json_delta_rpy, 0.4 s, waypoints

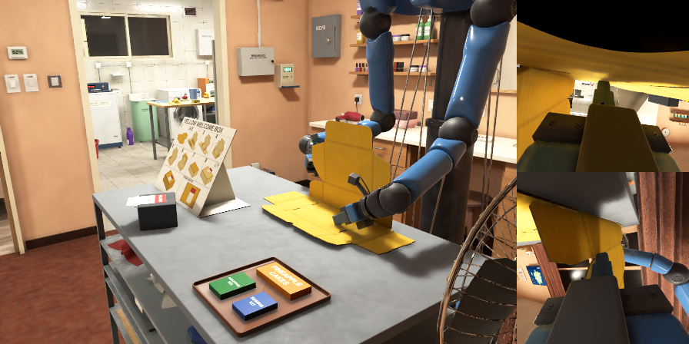R 397 -98 926, 34 88 -32, -93 36 0, 0. L 514 74 861, 2 -85 -52, 100 2 2, 0. Base. Camera 1306 894 1316, -52 -81 -26, -84 54 -3

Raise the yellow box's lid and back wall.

{"right": {"position": {"x": 34.5, "y": 0.3, "z": -12.2}, "rotation": {"roll": -8.0, "pitch": 3.0, "yaw": -6.2}}, "left": {"position": {"x": -1.9, "y": -0.8, "z": -11.0}, "rotation": {"roll": 1.2, "pitch": 0.8, "yaw": 0.0}}, "base": {"forward": 0.1, "left": 0.0, "turn_left": 0.0}}
